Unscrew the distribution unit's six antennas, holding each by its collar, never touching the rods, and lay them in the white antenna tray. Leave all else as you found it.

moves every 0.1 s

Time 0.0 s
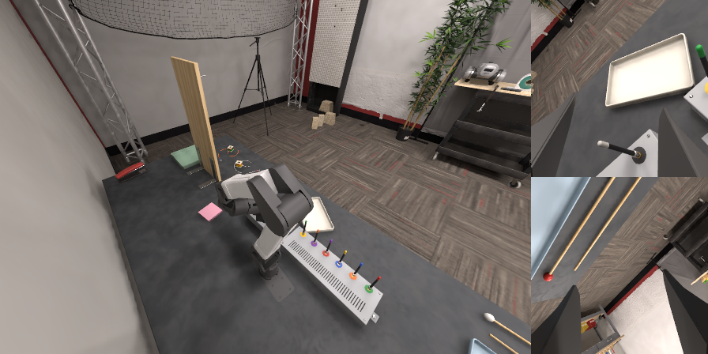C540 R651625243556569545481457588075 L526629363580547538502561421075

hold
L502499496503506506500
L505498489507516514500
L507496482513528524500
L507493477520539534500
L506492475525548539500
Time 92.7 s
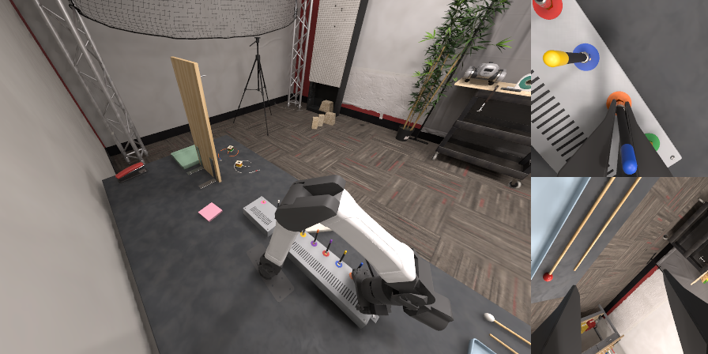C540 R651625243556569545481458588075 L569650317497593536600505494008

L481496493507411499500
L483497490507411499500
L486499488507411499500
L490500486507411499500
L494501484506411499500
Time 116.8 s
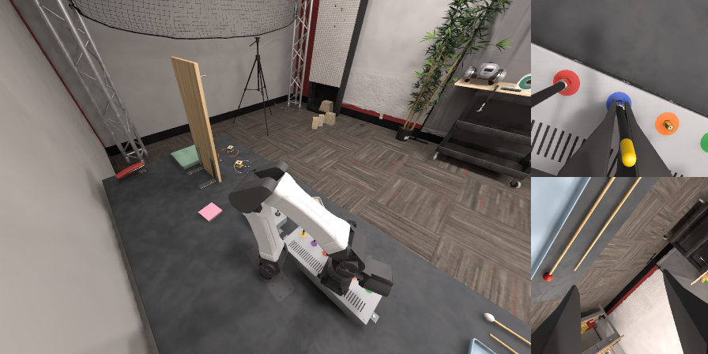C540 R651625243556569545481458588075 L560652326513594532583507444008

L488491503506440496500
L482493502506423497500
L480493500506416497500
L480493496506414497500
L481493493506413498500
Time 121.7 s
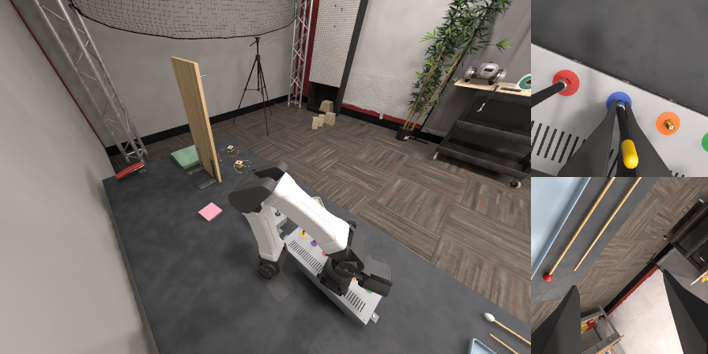C540 R651625243556569545481458588075 L560652326513594531582507443008

L489492504506440496500
L483493503506423498500
L481493501507416497500
L481493497507414497500
L481493494507413498500
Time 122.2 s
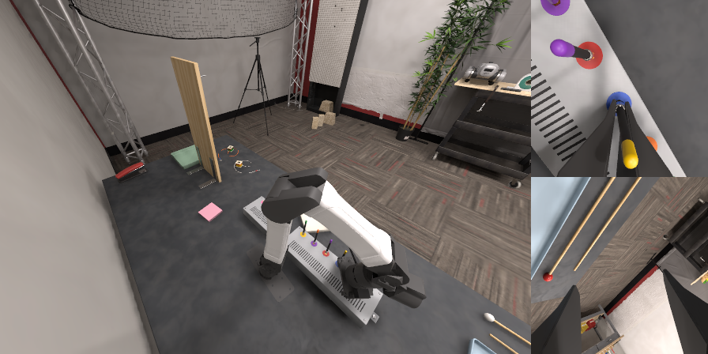C540 R651625243556569545481458588075 L560651326491592538599506510008

L483494491507413499500
L485495489507413499500
L487496487507413500500
L490497485508414501500
L493498484507414501500
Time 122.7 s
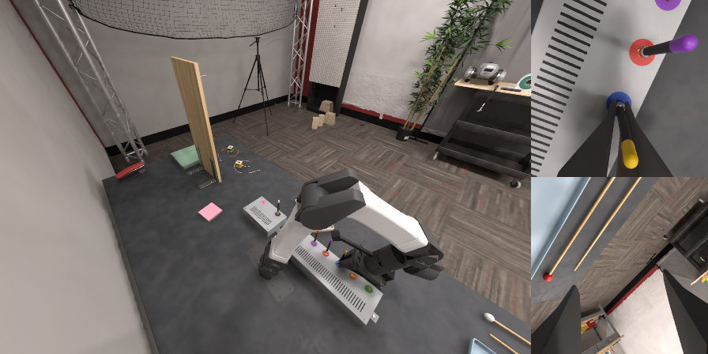C540 R651625243556569545481458588075 L559650325465591521550499586008

L497499484506413499500
L502500483505413496500
L506501484505413496500
L510502485505415496500
L510502488505426495500
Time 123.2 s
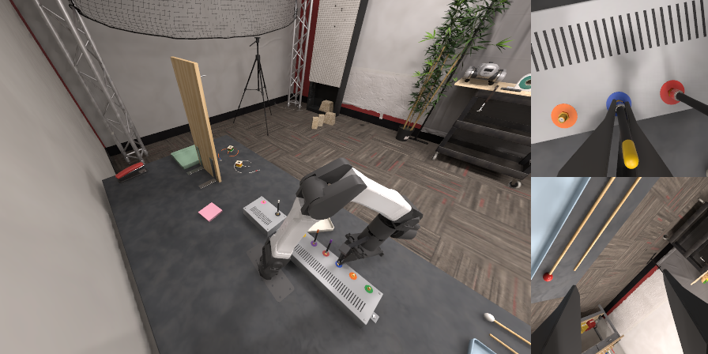C540 R651625243556569545481458588075 L559651324462592490459493591008

L508503491504441495500
L506501494503462496500
L504500497502480497516
L503499498501491498500
hold
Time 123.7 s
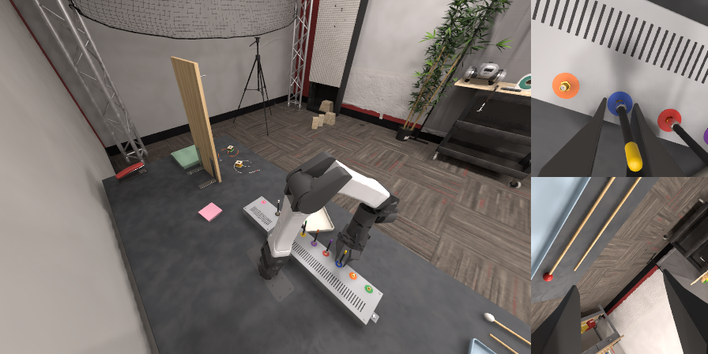C540 R651625243556569545481458588075 L559651323471593479423490564024

hold
L500498498499502498500
L495495501498519502500
L491492505497539505500
L491490510495560507500
L495491513494575507500
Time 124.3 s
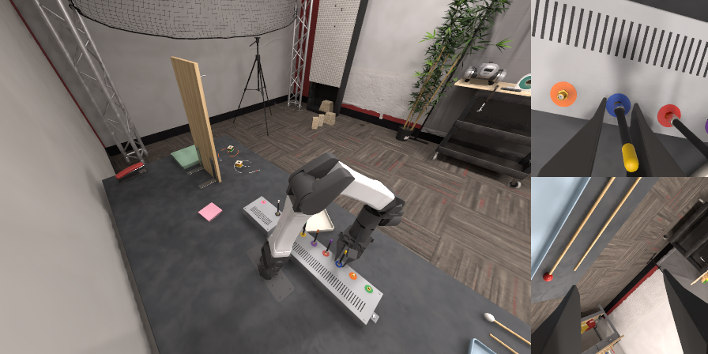C540 R651625243556569545481458588075 L558650323466593484438491578024

L497494516493582507500
L498495517494584506500
L504495516495585503500
L511495515496586500500
L515496514496586501500
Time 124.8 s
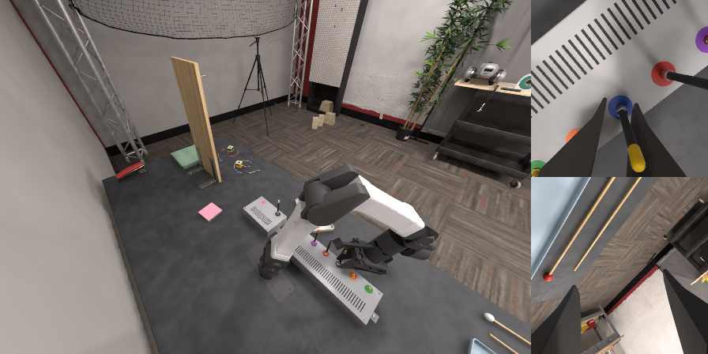C540 R651625243556569545481458588075 L558650324461592510514495599024

L517498513497586501500
L517498511497586502500
L518500508498587502500
L519501505498587503500
L519502502499588503500
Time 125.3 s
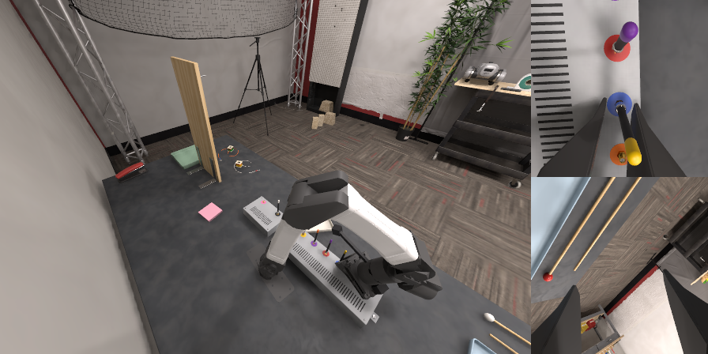C540 R651625243556569545481458588075 L560650326480592534588502547024

L519504498498588504500
L517505496498587505500
L513506495496575504500
L507506496496558503500
L503504498497537502500
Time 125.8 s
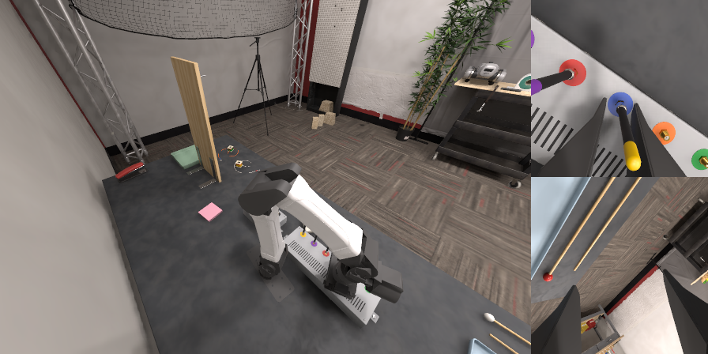C540 R651625243556569545481458588075 L560652326509594533589507454024

L500503499499518502476
L499503499499507501500
hold
hold
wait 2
L497498502502482498500
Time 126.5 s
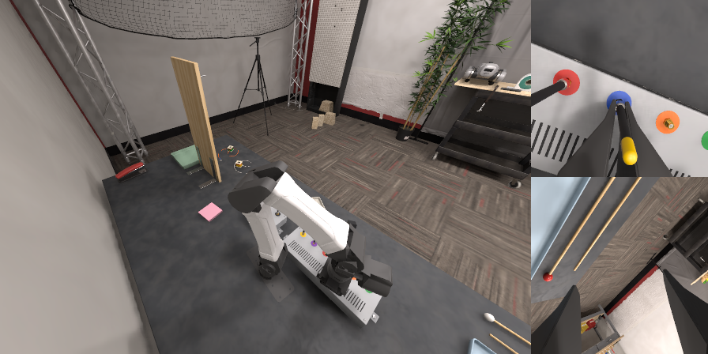C540 R651625243556569545481458588075 L560652326513594531581508442008

L494492504505463495500
L488492504506440496500
L482493503506423498500
L480493501507415497500
L480493497506413497500
